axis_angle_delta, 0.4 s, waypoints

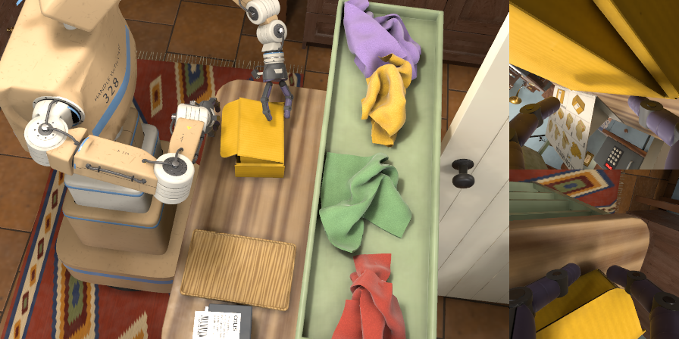R 345 58 62, 17 57 -80, -6 82 57, 25, tips 0 -21 146, 0 20 146. L 526 68 98, 20 -80 -57, 58 57 -58, 66, tips 0 41 146, 0 -41 147. Base. Camera 584 -960 1646, -6 48 -88, 99 14 1

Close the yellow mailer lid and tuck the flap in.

right position: 0.4 -0.2 2.6; rotation: -0.02 0.09 1.00 0.5; gripper: 2.5; thumb: 0.0 0.0 -0.1; index: 0.0 0.0 0.0
left position: -0.5 -0.1 0.1; rotation: -0.07 0.51 0.86 1.4; thumb: 0.0 0.0 0.0; index: 0.0 0.1 0.0
base: 0.0 0.0 0.0
